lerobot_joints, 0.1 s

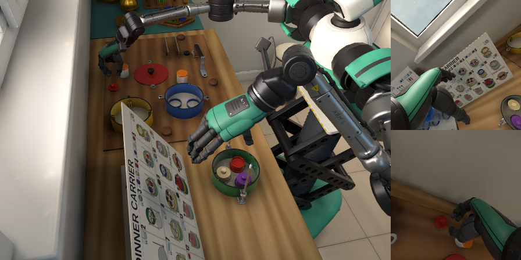R joints 93 30 -80 51 58 -63 43, 746 -269 72, -2 1 -100, 96 -29 -2, 20, tips 15 29 124, 24 64 125, 6 64 125, -10 40 66, -21 39 60. L joints 95 69 -45 106 78 -98 30, 505 334 315, 0 0 -100, -100 0 0, 96, tips 15 12 123, 21 -106 124, 4 -106 125, -13 -107 122, -28 -104 102. Torso joints 200. Base. Camera 646 716 802, -15 -66 -74, -98 19 2
{"right_j1.pos": 93.4, "right_j2.pos": 29.7, "right_j3.pos": -80.0, "right_j4.pos": 50.7, "right_j5.pos": 57.8, "right_j6.pos": -63.4, "right_j7.pos": 42.9, "right_grip.pos": 21, "right_thumb_x.pos": 15.2, "right_thumb_y.pos": 29.2, "right_thumb_z.pos": 123.9, "right_index_x.pos": 23.6, "right_index_y.pos": 64.0, "right_index_z.pos": 125.1, "right_middle_x.pos": 6.1, "right_middle_y.pos": 64.0, "right_middle_z.pos": 124.9, "right_ring_x.pos": -9.8, "right_ring_y.pos": 40.0, "right_ring_z.pos": 65.8, "right_little_x.pos": -21.0, "right_little_y.pos": 39.4, "right_little_z.pos": 59.5, "left_j1.pos": 94.5, "left_j2.pos": 69.3, "left_j3.pos": -45.1, "left_j4.pos": 105.8, "left_j5.pos": 77.7, "left_j6.pos": -97.6, "left_j7.pos": 30.1, "left_grip.pos": 100, "left_thumb_x.pos": 15.1, "left_thumb_y.pos": 12.0, "left_thumb_z.pos": 123.1, "left_index_x.pos": 21.1, "left_index_y.pos": -105.7, "left_index_z.pos": 124.2, "left_middle_x.pos": 4.0, "left_middle_y.pos": -106.2, "left_middle_z.pos": 125.3, "left_ring_x.pos": -12.5, "left_ring_y.pos": -106.9, "left_ring_z.pos": 121.5, "left_little_x.pos": -28.1, "left_little_y.pos": -104.4, "left_little_z.pos": 102.2, "t1.pos": 200.1, "forward.pos": 0.0, "left.pos": 0.0, "turn_left.pos": 0.0}

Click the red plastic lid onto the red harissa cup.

{"right_j1.pos": 92.2, "right_j2.pos": 27.0, "right_j3.pos": -79.8, "right_j4.pos": 47.9, "right_j5.pos": 57.0, "right_j6.pos": -60.8, "right_j7.pos": 42.7, "right_grip.pos": 24, "right_thumb_x.pos": 15.2, "right_thumb_y.pos": 27.2, "right_thumb_z.pos": 123.9, "right_index_x.pos": 23.6, "right_index_y.pos": 66.0, "right_index_z.pos": 125.1, "right_middle_x.pos": 6.0, "right_middle_y.pos": 66.0, "right_middle_z.pos": 124.9, "right_ring_x.pos": -9.9, "right_ring_y.pos": 40.2, "right_ring_z.pos": 65.6, "right_little_x.pos": -21.4, "right_little_y.pos": 39.3, "right_little_z.pos": 58.8, "left_j1.pos": 94.5, "left_j2.pos": 69.3, "left_j3.pos": -45.1, "left_j4.pos": 105.8, "left_j5.pos": 77.7, "left_j6.pos": -97.5, "left_j7.pos": 30.0, "left_grip.pos": 100, "left_thumb_x.pos": 15.1, "left_thumb_y.pos": 12.0, "left_thumb_z.pos": 123.1, "left_index_x.pos": 21.1, "left_index_y.pos": -105.7, "left_index_z.pos": 124.2, "left_middle_x.pos": 4.0, "left_middle_y.pos": -106.2, "left_middle_z.pos": 125.3, "left_ring_x.pos": -12.5, "left_ring_y.pos": -106.9, "left_ring_z.pos": 121.5, "left_little_x.pos": -28.1, "left_little_y.pos": -104.4, "left_little_z.pos": 102.2, "t1.pos": 200.1, "forward.pos": 0.0, "left.pos": 0.0, "turn_left.pos": 0.0}
